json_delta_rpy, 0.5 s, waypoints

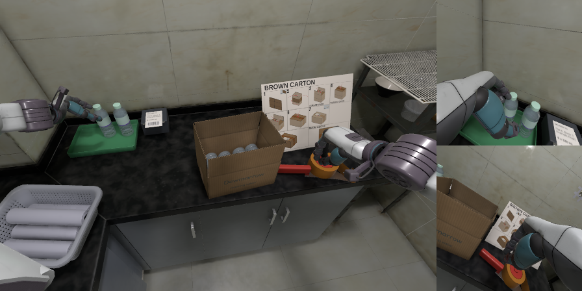R 666 -121 208, 24 13 -96, 83 48 27, 0, tips 20 52 152, 30 66 155, 5 65 154. L 613 730 193, 63 -20 -75, -37 -92 -7, 62, tips 21 -17 153, 30 -99 155, 6 -100 154. Base. Head 20 46. Camera 158 28 699, 65 24 -72, 35 -94 0

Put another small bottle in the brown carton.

{"right": {"position": {"x": 0.2, "y": 0.1, "z": -0.2}, "thumb": {"thumb_x": 0.4, "thumb_y": 1.9, "thumb_z": -0.7}, "index": {"index_x": -0.3, "index_y": -2.5, "index_z": -0.8}}, "left": {"position": {"x": 11.7, "y": 56.7, "z": -55.0}, "rotation": {"roll": -4.7, "pitch": -0.2, "yaw": 12.2}, "grip": 0.53, "thumb": {"thumb_x": 0.1, "thumb_y": 0.6, "thumb_z": 0.0}, "index": {"index_x": 0.0, "index_y": -0.2, "index_z": 0.0}, "middle": {"middle_x": 0.0, "middle_y": 0.0, "middle_z": -0.1}}, "base": {"forward": 0.1, "left": 0.1, "turn_left": 0.0}}
